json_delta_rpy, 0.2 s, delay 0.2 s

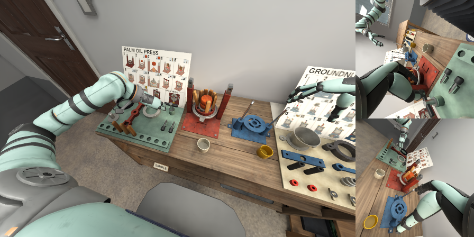R 466 -254 294, -1 0 -100, 50 87 0, 81, tips 13 -10 103, 18 89 104, 3 90 105. L 446 223 167, 43 -3 -90, 0 100 -4, 14, tips 13 -20 104, 13 -58 105, 6 -36 62. Base. Head 18 46. Camera 149 25 569, 54 21 -81, 30 -95 -5

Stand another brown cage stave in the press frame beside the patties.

{"right": {"position": {"x": 0.0, "y": 0.3, "z": 0.1}}, "left": {"position": {"x": -26.1, "y": 36.5, "z": -8.9}, "rotation": {"roll": 0.3, "pitch": 5.4, "yaw": -0.3}, "grip": 0.18}}
